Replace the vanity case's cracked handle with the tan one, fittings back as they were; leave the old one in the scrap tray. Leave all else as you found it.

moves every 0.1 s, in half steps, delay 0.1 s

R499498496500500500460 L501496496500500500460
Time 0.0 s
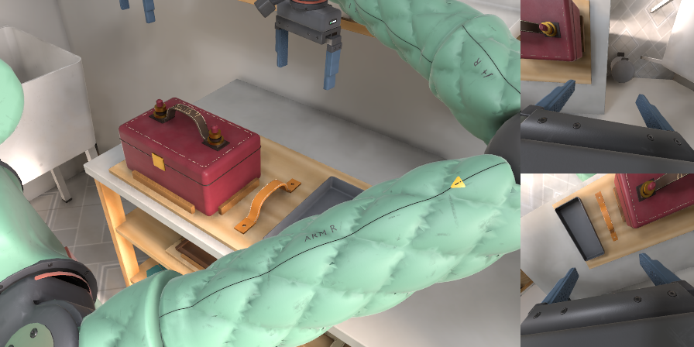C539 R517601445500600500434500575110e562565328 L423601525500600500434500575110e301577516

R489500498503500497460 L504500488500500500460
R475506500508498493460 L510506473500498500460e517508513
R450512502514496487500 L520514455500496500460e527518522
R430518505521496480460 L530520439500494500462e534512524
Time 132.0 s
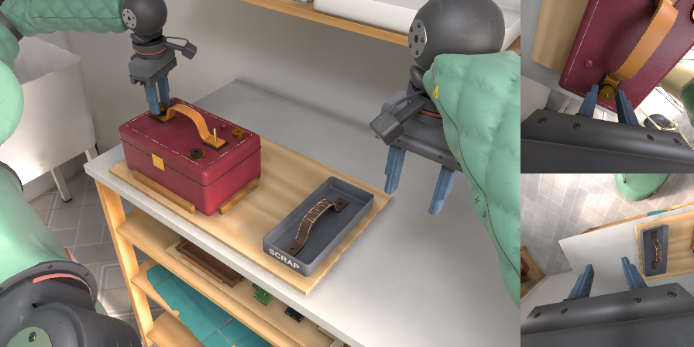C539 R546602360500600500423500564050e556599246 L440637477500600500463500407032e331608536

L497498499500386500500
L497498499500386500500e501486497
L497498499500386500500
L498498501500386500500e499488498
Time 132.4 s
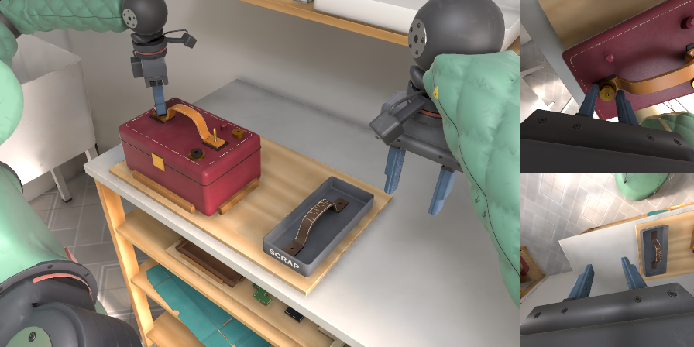C539 R546602360500600500423500564050e556599246 L440637478500600500537500407032e331605536

L498498501500388500500
L497498499500386500500e499486498
L497496499502384499500
L497496499502384499500e497486499
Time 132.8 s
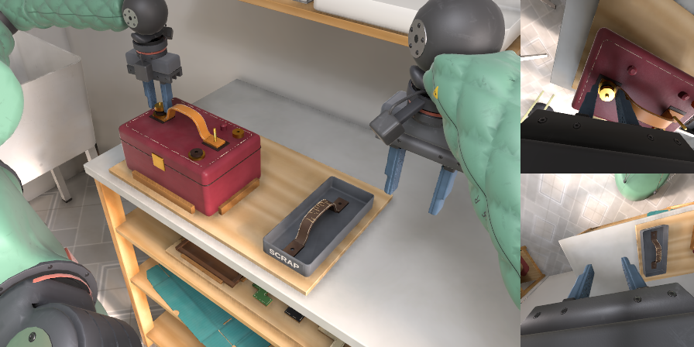C539 R546602361500600500423500564050e556599246 L440637478500600500594500465032e330603535

L497498499500386500500
L497498499500388500500e497486499
L498498501500386500500
L497498499500384500500
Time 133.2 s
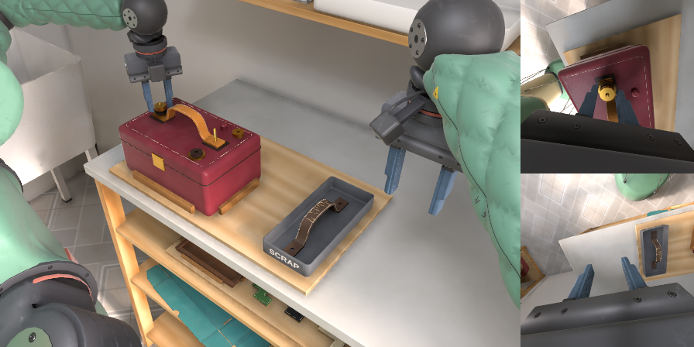C539 R546602360500600500423500564050e556599246 L440637478500600500588500547032e329599534

L497498499499384498500e497488497
L497498499499386498500
L497496499500384500500
L498498501500386500500e503484497
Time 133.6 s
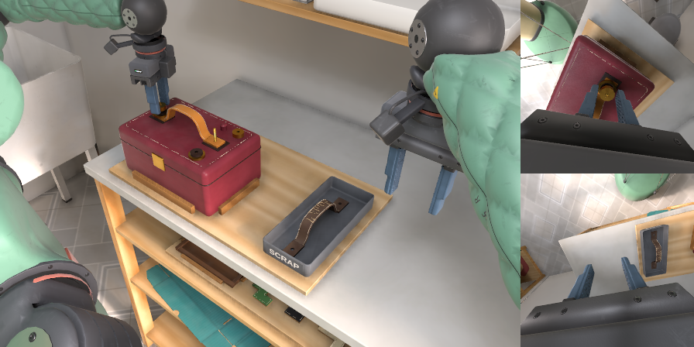C539 R546602360500600500423500564050e556599246 L440637478500600500523500597032e327597533

L498498501500386500500
L497498499500386500500
L497498499500386500500e501486497
L498498501500384500500
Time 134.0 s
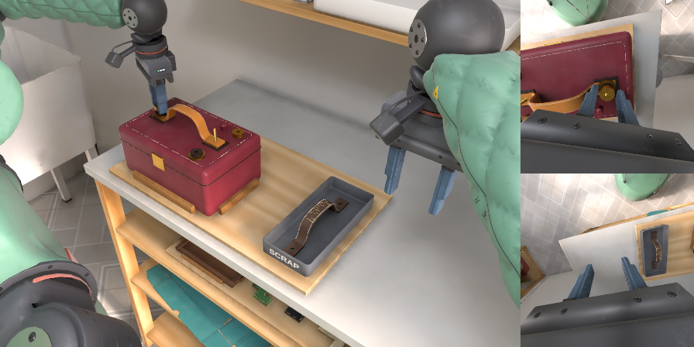C539 R546602360500600500423500564050e556599246 L440637478500600500443500582032e327594532

L497496499499388498500e500482494
L497498499499388498500
L497498499500388500500
L498498501500388500500e503486497
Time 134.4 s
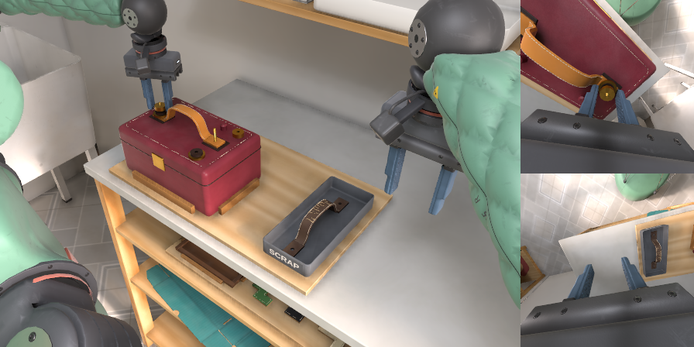C539 R546602360500600500423500564050e556599246 L440637478500600500401500511032e326590531

L498498501500386500468
L497496499500416500500
L497498499500464500500
hold
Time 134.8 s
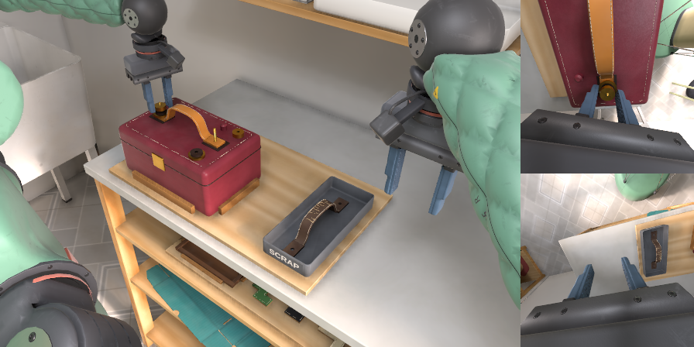C539 R546602360500600500423500564050e556599246 L440637478500600500420500440024e325588530

hold
L497498499500532500500e505500502
L497498499500578500500
L497498499500606500500e509514507
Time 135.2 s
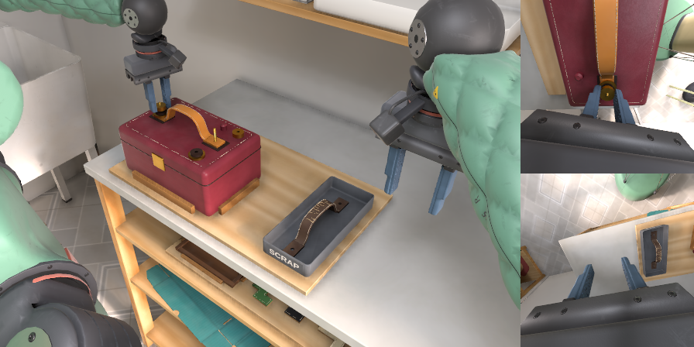C539 R546602360500600500423500564050e556599246 L440637478500600500417500445023e325588530

L497498499500612500500
L498498501500612500500e509514507
L498498501500612500500
L498498501500612500500
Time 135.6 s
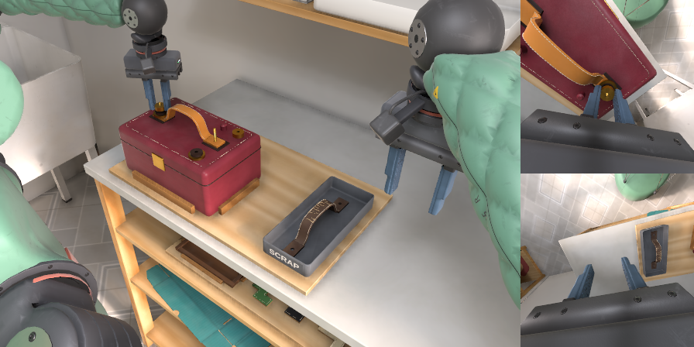C539 R546602360500600500423500564050e556599246 L440637478500600500402500522023e326591531

L498498501500614500500e508514506
L497498499500614500500
L497498499500612500500
L497498499500612500500e509514507
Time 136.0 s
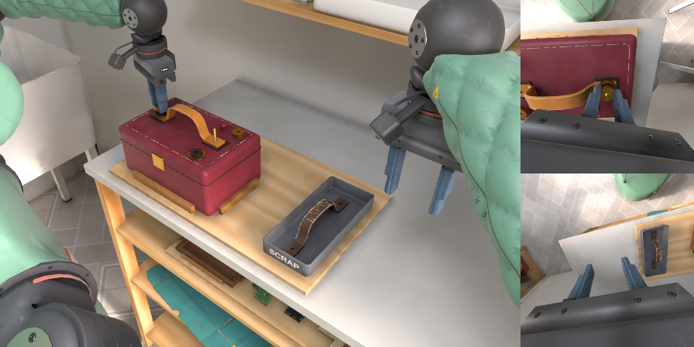C539 R546602360500600500423500564050e556599246 L440637478500600500451500587023e327594532

L497498499500614500500
L497498499500612500500e508512506
L497498499500612500500
L497498499500610500500
